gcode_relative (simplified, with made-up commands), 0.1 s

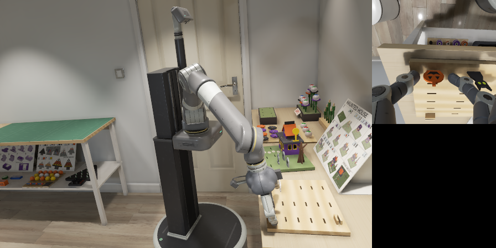R 543 -481 47, 22 10 -97, -24 97 5, 54, tips 0 -39 176, 30 124 157, 0 37 178, -30 124 158. Base. Camera 685 -1289 649, -45 84 -31, 89 43 -12

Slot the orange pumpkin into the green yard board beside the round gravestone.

G91 G1 X0.5 Y0.5 Z-2.6 A0.0 B0.0 C0.0 S48.8
M100 (thumb) 0.0 4.1 0.0
M100 (middle) 0.0 -4.3 0.1
